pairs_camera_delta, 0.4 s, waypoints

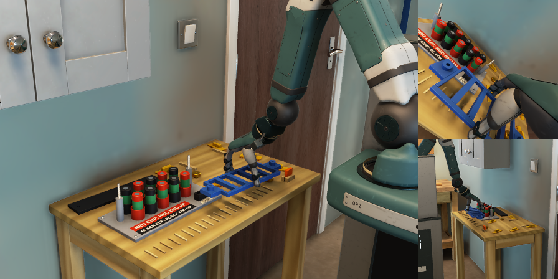R 87 95 1294, 3 91 40, -71 -27 66, 84, tips 15 -3 125, 21 95 126, 4 96 125. Base. Camera 628, 2 -93 -35

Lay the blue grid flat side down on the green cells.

position x=-122 y=-93 z=+61 rotation rx=-0.1 ry=-3.7 rz=-1.6 grip=-15 thumb thumb_x=+0 thumb_y=+9 thumb_z=+1 index index_x=+0 index_y=-7 index_z=+1 middle middle_x=+0 middle_y=-4 middle_z=+0 | base forward=+0 left=+0 turn_left=+0.0
